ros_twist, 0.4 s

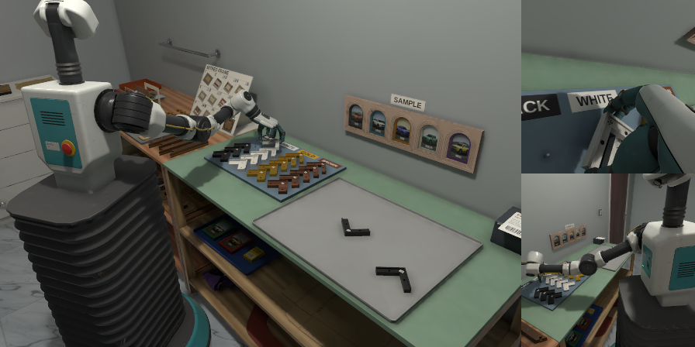R 676 -355 50, 0 -3 -100, 29 -96 3, 69, tips 16 5 125, 23 89 125, 6 89 125, -10 43 56, -22 41 51. Base. Camera -824 -920 754, 81 34 -47, 35 -93 -6

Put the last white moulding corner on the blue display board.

twist: {linear: {x: -0.004, y: -0.038, z: -0.020}, angular: {x: 0.00, y: 0.03, z: -0.02}}
gripper: {position: 0.054}
thumb: {thumb_x: 0.000, thumb_y: 0.000, thumb_z: 0.000}
index: {index_x: 0.000, index_y: 0.000, index_z: 0.000}
middle: {middle_x: 0.000, middle_y: 0.000, middle_z: 0.000}
ring: {ring_x: 0.000, ring_y: 0.000, ring_z: 0.000}
little: {little_x: 0.000, little_y: 0.000, little_z: 0.000}
cmd_vel: {linear: {x: 0.000, y: 0.000}, angular: {z: 0.000}}
